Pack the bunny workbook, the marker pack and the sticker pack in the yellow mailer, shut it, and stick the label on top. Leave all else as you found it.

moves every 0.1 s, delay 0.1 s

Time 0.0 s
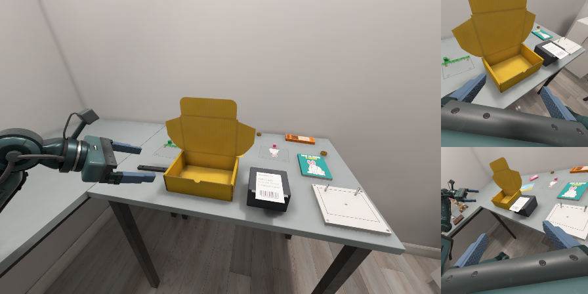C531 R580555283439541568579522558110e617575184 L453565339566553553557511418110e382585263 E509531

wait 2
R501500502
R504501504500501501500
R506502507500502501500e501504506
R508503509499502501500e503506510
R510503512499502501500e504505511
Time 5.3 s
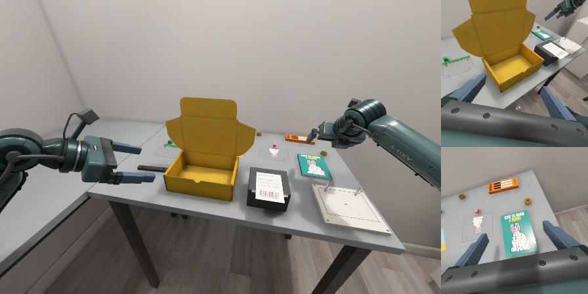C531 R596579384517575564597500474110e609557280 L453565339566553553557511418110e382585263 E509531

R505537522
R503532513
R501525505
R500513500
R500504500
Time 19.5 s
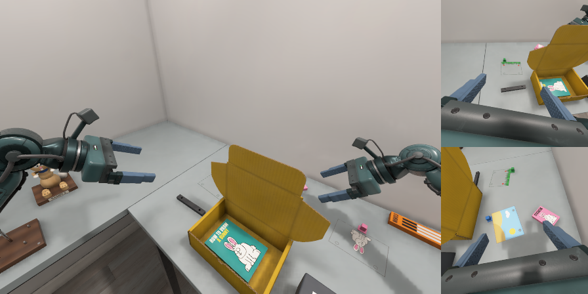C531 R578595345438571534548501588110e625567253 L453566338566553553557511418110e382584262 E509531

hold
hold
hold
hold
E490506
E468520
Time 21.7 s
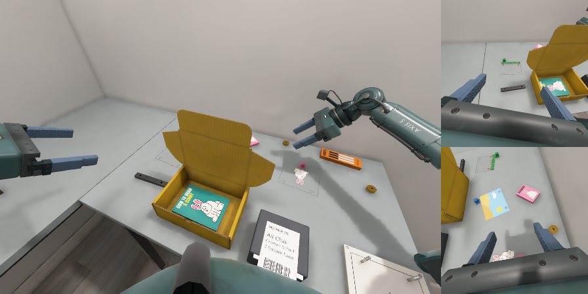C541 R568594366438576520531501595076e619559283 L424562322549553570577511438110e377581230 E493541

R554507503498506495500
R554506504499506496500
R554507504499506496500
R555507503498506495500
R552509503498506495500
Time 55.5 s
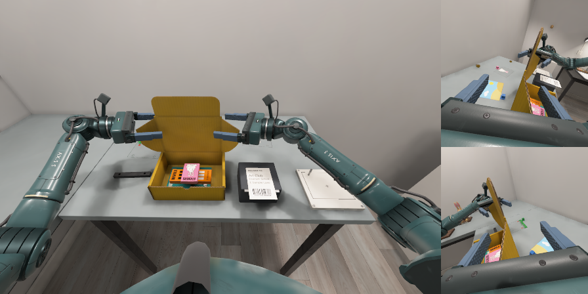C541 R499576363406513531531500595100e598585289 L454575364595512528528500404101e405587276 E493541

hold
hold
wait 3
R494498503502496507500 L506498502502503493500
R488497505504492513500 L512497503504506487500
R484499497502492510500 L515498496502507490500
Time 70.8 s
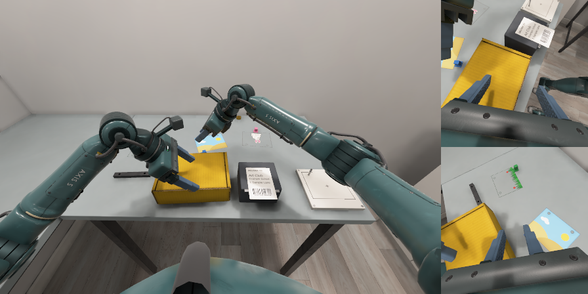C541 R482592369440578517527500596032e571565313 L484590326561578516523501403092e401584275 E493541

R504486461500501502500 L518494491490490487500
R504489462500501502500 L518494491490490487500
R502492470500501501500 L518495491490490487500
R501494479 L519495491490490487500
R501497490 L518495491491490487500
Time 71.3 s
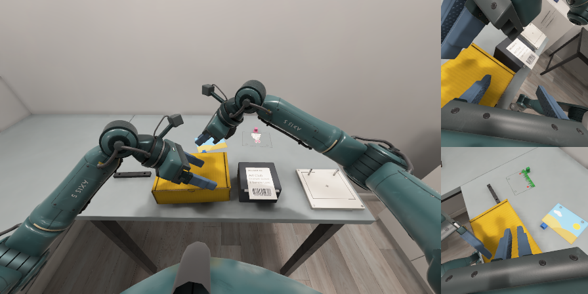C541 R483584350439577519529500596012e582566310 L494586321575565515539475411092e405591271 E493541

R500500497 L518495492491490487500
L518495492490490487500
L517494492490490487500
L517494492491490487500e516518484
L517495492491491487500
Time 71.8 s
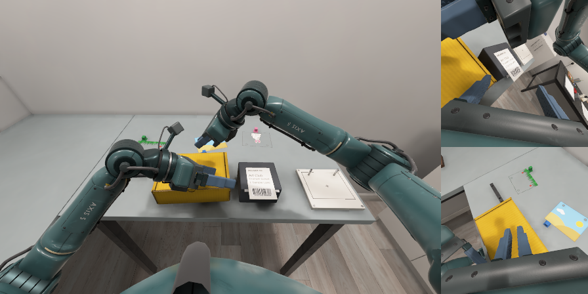C541 R484583348439577519529500596012e583566309 L504583316586548519545449427092e411600264 E493541

L517497492490491488500
L516498492491491489500
L510499495495494493500e496501493
Re499503499 L503499499e475485508
Le468477515
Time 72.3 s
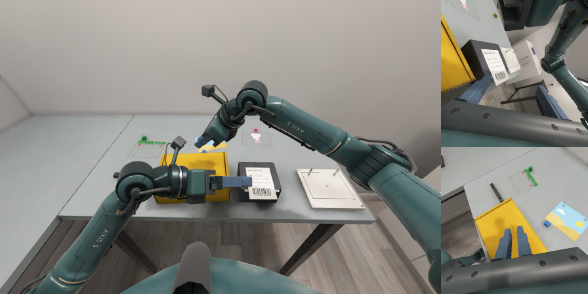C541 R484583348439577519529500596012e582566309 L512581313590533527543430443092e416606257 E493541

R500500500 Le470476516
Le473474516
Le475473515
L502500499499499498460e482479511
L508501497495495493460e498501498
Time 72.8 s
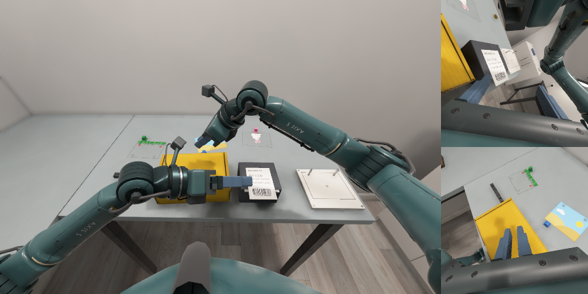C541 R484583348439577519529500596012e582567309 L512581313590533527543430443092e401593265 E493541

L513501494492491489460
L515503492490490487460
L515505493490490487460
L515506494490490487460
L514507493490490487465
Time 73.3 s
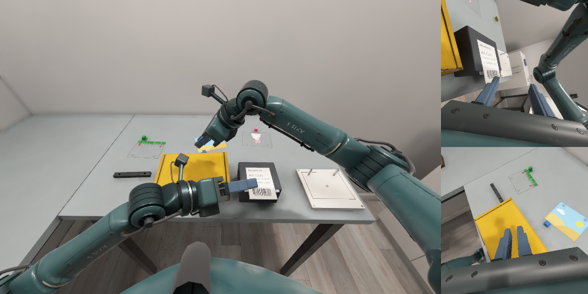C541 R484583348439577519529500596012e582567309 L518582310591520537535415461055e408602257 E493541

L514508493490490488500
L514508494491490488500
L514508494491490487500
L512508494491491489500
L507505496494494494500
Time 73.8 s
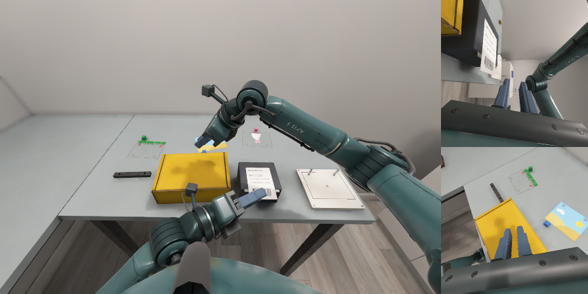C541 R484583348439577519529500596012e582567309 L526586306586507551518403483020e426615236 E493541

L502502499498498498500
hold
L500500500
hold
hold
L504510502498501497500
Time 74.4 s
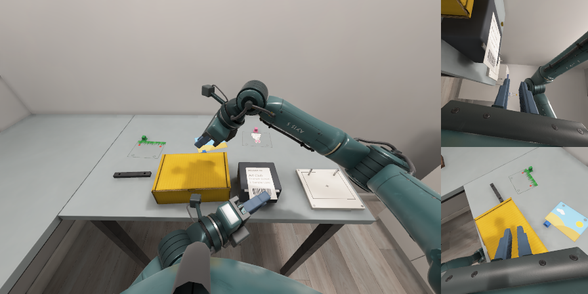C541 R484583348439577519529500596012e582567309 L528587306584505555513401489020e431616229 E493541

L508521504495502494500
L510527505493502492500e498499501
L509525506494501493500e498499505
L506519509496501495500e496499512
L503511512498501497500e495498516
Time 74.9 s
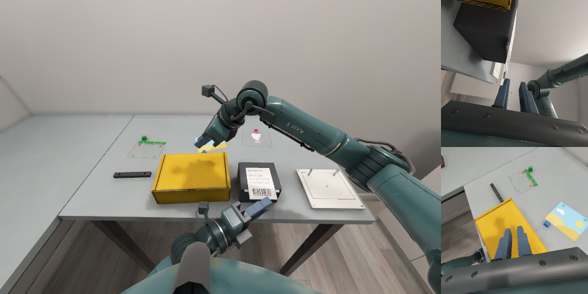C541 R484583348439577519529500596012e582567309 L532598308585501553502400497020e430616231 E493541

L502505514e497498516
L501502513499500500500e498498515
L500501508e499499508
hold
hold
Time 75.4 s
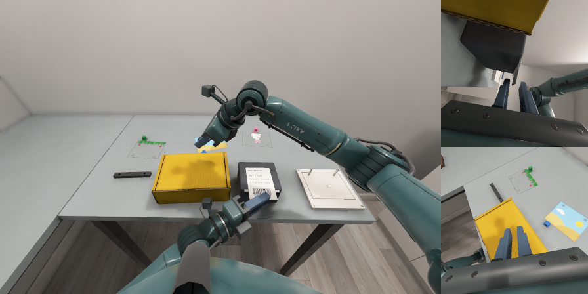C541 R484583348439577519529500596012e582567309 L533601314586500552500400500020e428615238 E493541

L500499499500500500480
hold
L500500500
hold
hold
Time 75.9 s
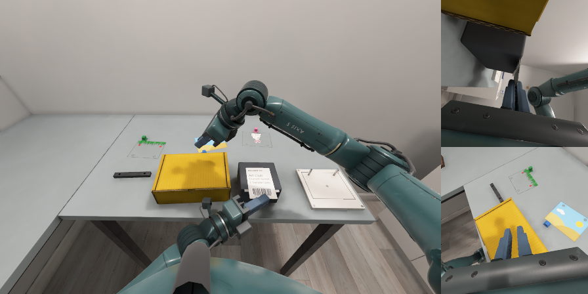C541 R484583348439577519529500596012e582567309 L533601314586500552500400500000e428615238 E493541

hold
hold
hold
L500499495
L500497491
L500495488
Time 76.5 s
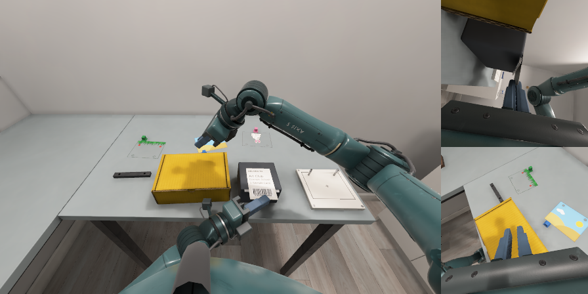C541 R484583348439577519529500596012e582567309 L533600312586500552500400500000e428615237 E493541

L500493489
L500485491
L498475494e508502493
L487471500497500500500e501500500
L473473508493499500500e492498505
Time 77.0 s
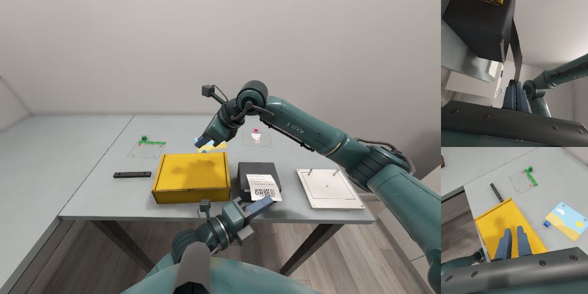C541 R484583348439577519529500596012e582567309 L532592308586500552500400501000e432616231 E493541

L461482516491498500500
L454490521489498499500
L452494523489499499500
L451494524489498500500e462486518
L451494524488498500500
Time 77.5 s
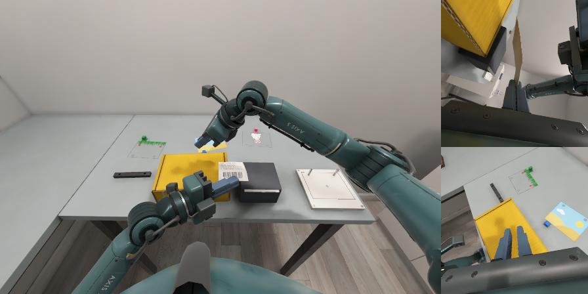C541 R484583348439577519529500596012e582567309 L509584318584510553499402519000e420613236 E493541

L451494523488498500500
L452494523489498499500
L455494522490498499500
L463495518491499500500
L473497512493499500500
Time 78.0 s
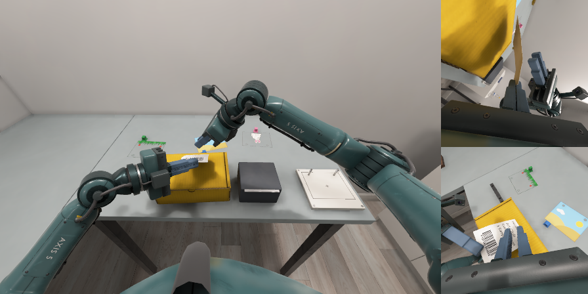C541 R484583348439577519529500596012e582567309 L483581330583521552498408539000e402603243 E493541

L487499506
L496499502
hold
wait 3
L501501500
hold
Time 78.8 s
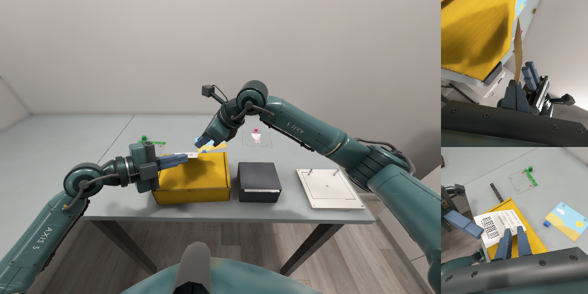C541 R484583348439577519529500596012e582567309 L478580332582523552498410543000e398600245 E493541

hold
hold
L505509499
R499502500 L508518498
R493511501 L506522494
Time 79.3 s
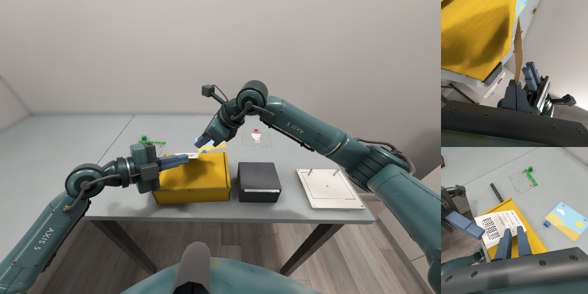C541 R484583348439577519529500596012e582567309 L479582332582523552498410543000e399601244 E493541

R486522502 L502523490
R482528503 L501522490
R482528503 L501519493
R486525502 L500515496
R490521501 L500510497500500500514
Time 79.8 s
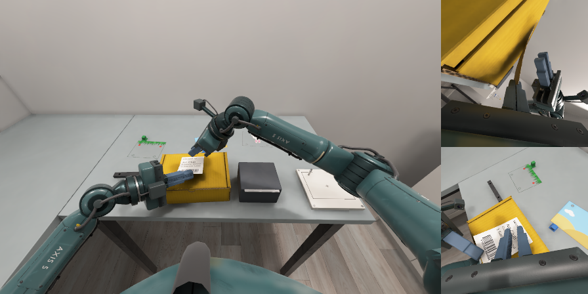C541 R477594349439577518529500596012e577572309 L481594328582523552497410543000e401604237 E493541

R496517501
R498514500 L500499499
R500508500 L500497499
L500496498
L500495494
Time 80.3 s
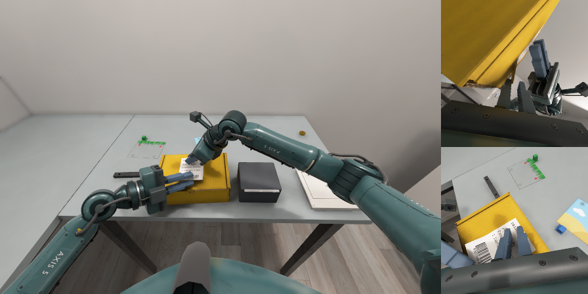C541 R474602349438576519529500596012e575575308 L481596327582523552497410543014e400604235 E493541

L500495490
L501494487
L501493486
L500495491
L500498497
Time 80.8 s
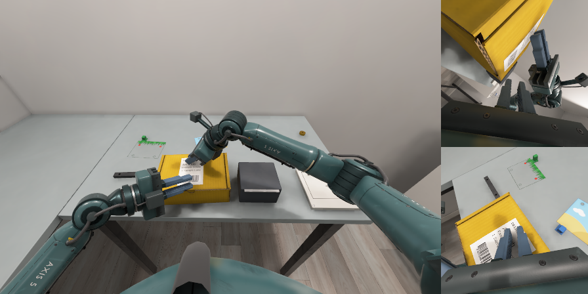C541 R474602349438576519529500596012e575575308 L481593322582523552497410543014e399603231 E493541

hold
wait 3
L499500501
hold
hold
hold
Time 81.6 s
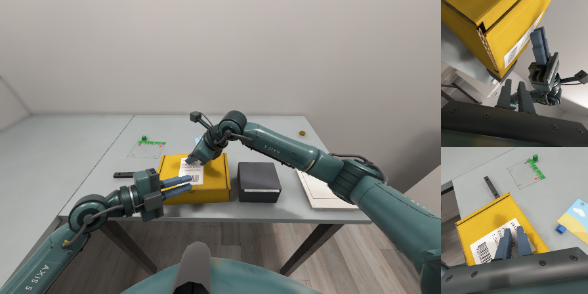C541 R474602349438576519529500596012e575575308 L481592321582523552497410543014e398603231 E493541

R501498500 L489491496500502500536
R501493497 L477481491500504500500
R505492481 L469474488500505500500
R509497466 L465469486500506500500
R507505474 L463468484500507500500
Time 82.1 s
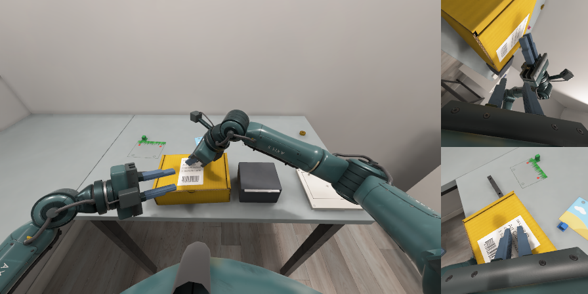C541 R476600343439577519529500596012e577575307 L470583317585523547500410544037e391597229 E493541

R502510491 L465470485500506500500
R500508499 L471475489500505500500
L480482492500504500500
R500496501 L489490495
R500491497
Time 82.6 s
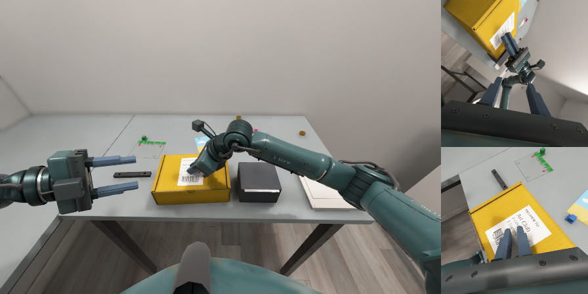C541 R477602339439577519529500596012e580577305 L454570310589523539504410543050e381586224 E493541

R501492482
R502498469
R501506476
R500510491
R500507499 L499500501
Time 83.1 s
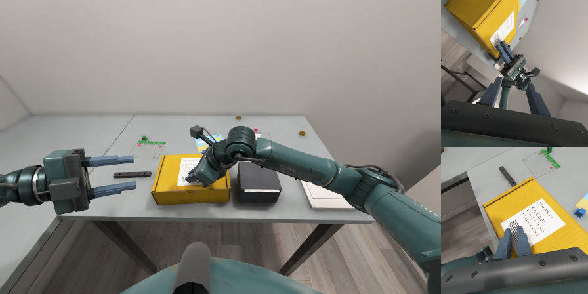C541 R477601329439577519529500596012e582578304 L454570310589523539504410543050e380585223 E493541

hold
L500500500
R500501500
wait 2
R501486500500500500538
R503470499
R506457498
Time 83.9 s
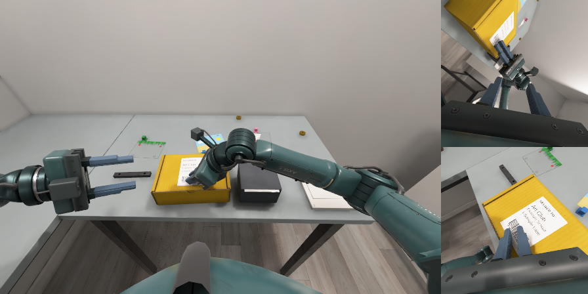C541 R477600329439577519529500596014e582578304 L454570310589523539504410543050e380585223 E493541

R510454497
R509460497
R507471497
R504486498
R501496500
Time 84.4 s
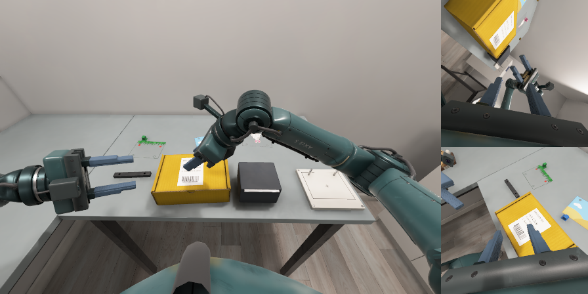C541 R482579328439577519529500596050e583568308 L454570310589523539504410543050e380585223 E493541

hold
hold
R500500500
hold
hold
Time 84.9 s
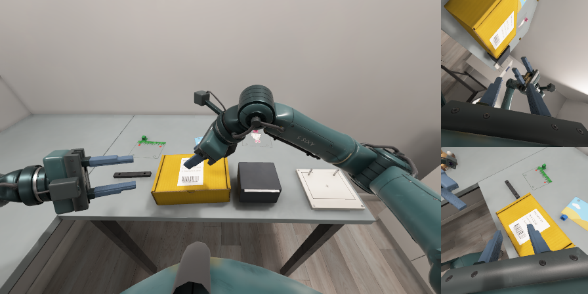C541 R482578328439577519529500596050e583567308 L454570310589523539504410543050e380585223 E493541

hold
hold
hold
hold
hold
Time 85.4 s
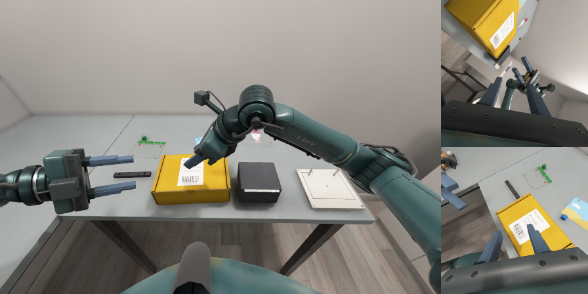C541 R482578328439577519529500596050e583567308 L454570310589523539504410543050e380585223 E493541

done
